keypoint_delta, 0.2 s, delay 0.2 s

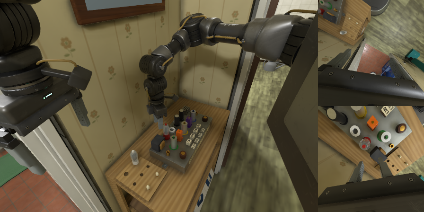R -32 490 552, 0 100 0, 39 0 -92, 43. L -200 217 205, 0 100 0, -28 0 -96, 110. Base. Camera 671, -3 58 82, 100 6 0

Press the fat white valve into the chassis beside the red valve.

R419525439506500508494499491 L499501500500499499500499499 B500500500
